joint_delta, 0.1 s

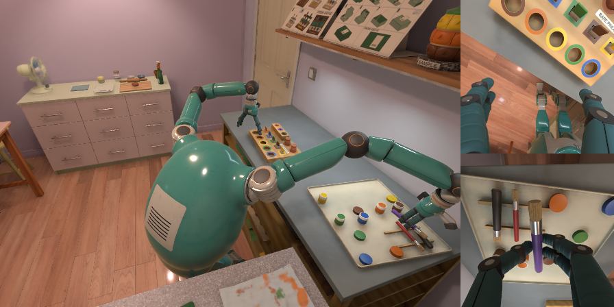R joints 144 61 112 63 60 93 -59, 391 -658 113, 11 22 -97, -89 46 0, 10, tips 0 -14 145, 12 13 147, -12 14 146. L joints 126 68 -71 102 -71 100 -26, 494 164 149, 0 0 -100, 0 -100 0, 126, tips 0 75 145, 12 -74 147, -12 -74 147. Torso joints 361. Base. Camera -469 -565 796, 61 55 -56, 68 -74 1

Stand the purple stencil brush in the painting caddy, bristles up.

R503501497495499506503490t500507497i500494498m500494498
